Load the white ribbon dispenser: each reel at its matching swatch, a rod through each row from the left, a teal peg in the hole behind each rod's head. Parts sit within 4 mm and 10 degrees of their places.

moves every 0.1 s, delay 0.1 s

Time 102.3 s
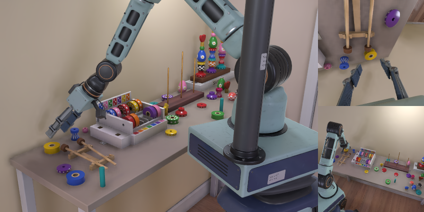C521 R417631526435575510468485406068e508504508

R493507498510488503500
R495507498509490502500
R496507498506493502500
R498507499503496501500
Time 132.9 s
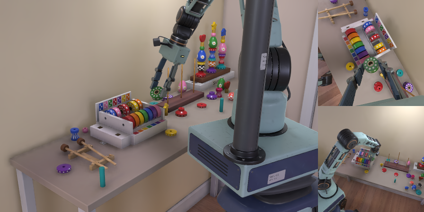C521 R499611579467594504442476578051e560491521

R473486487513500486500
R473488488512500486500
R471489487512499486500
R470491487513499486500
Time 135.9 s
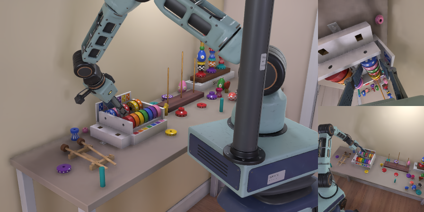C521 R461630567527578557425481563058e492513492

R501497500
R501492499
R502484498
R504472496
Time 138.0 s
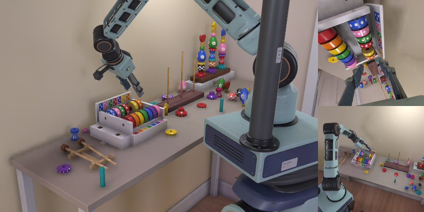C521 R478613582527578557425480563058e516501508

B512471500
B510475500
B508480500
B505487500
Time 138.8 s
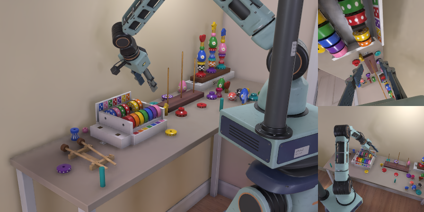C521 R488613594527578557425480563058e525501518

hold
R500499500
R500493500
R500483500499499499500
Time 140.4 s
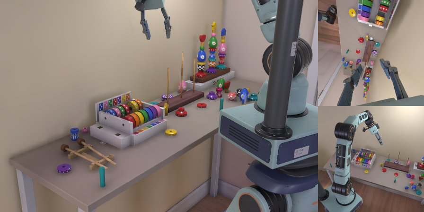C521 R501567603517590540402512514066e555482521

R524532532491484496500
R517532537492484497500
R509531541492483497500
R504529542492483498500
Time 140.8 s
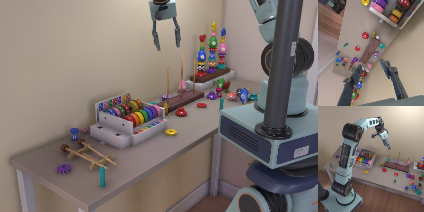C521 R508579617514593533402518491066e555485530

R500530542493483498500
R498532540493483499500
R498538535493483499500
R500543529494483499500
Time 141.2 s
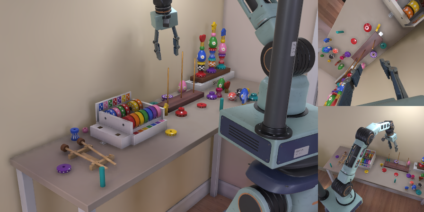C521 R508595637509597523410518461066e552502553

R500546522495482500500
R500548518494482501500
R502549514494482501500
R502550511495483501500
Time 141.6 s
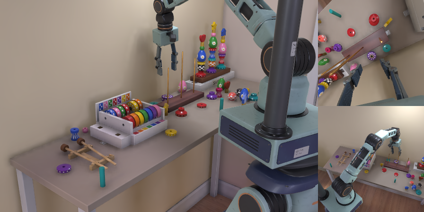C521 R508613645505599516421513440066e552514563

R502546508496486501500e506533520
R502541506497490501500e505530516
R502529503499494500500e501519509
R500515501500498500500
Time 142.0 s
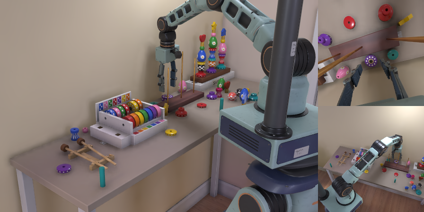C521 R509633648501599510434508425066e554530573

R500506500
R501504501
hold
hold
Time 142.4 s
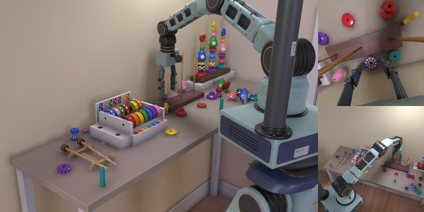C521 R509636648501599510435509425066e554533574

hold
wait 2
R500505500500499500500
R501511500
R501515500
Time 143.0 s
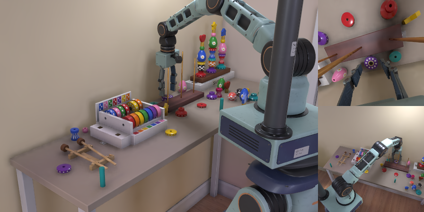C521 R509637648501599510435509424066e554533574

R501514501
R500511501
R500507501500500500481
R500503500
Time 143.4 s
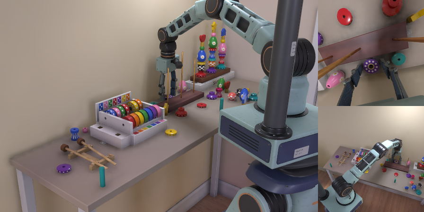C521 R510643649501599510435509424066e554537575

hold
R500501500
hold
hold
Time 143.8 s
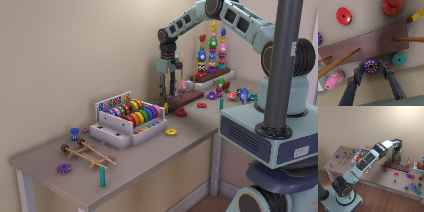C521 R510643649501599510435509424052e553537575

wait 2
R500493500
R500483500
R500467500
R501456499
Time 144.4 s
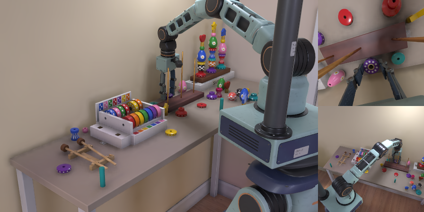C521 R510640649501599510435509424052e554535574

R501449499
R502447498
R502445496
R503446495
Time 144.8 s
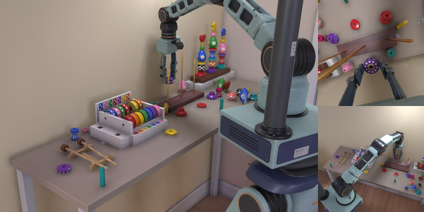C521 R510615648501599511435509424052e557521569

R504447494
R506448491
R509449487
R512455482
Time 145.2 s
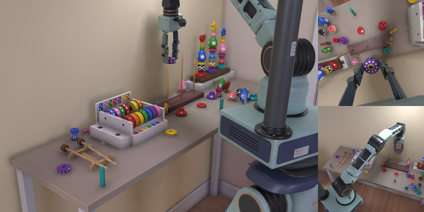C521 R513592645501599511435509424052e560509563

R517469477
R520486471
R522506467e522470476
R524523466e521475478
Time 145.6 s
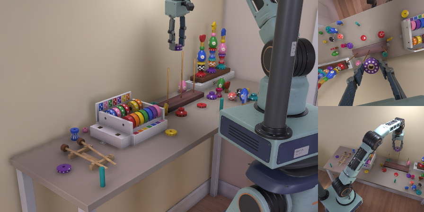C521 R521581634501599511435509424052e568495552

R524534467e516482481
R522539469
R520541471
R519544473
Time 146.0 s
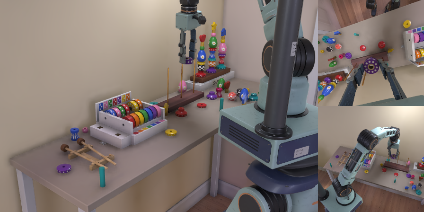C521 R531596620501599511435509424052e574488546

R516544476
R515547478
R513549482
R510550485
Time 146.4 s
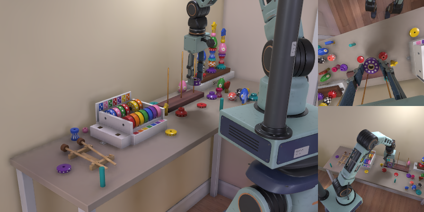C521 R538614611501599511435509424052e574489546

R506548490
R504541494
R502528497
R501516499
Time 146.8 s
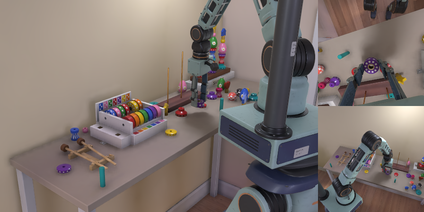C521 R541636606501599510435508424052e570497555

R500507500
R500503500
R500501500
hold
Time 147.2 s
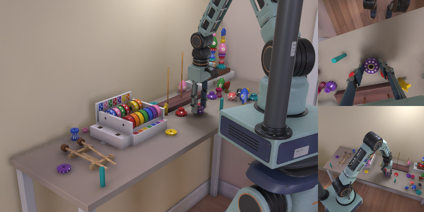C521 R541640606501599510435509424052e569498556

hold
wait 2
R500503501499500501500
R500506501498500503500
R500507501497500504500
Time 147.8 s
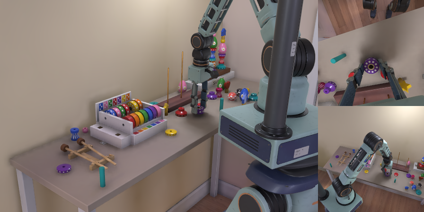C521 R541641606500600509435506424052e570499558

R500507501497500503500
R500505501498500502500
R501504500498500501513
hold
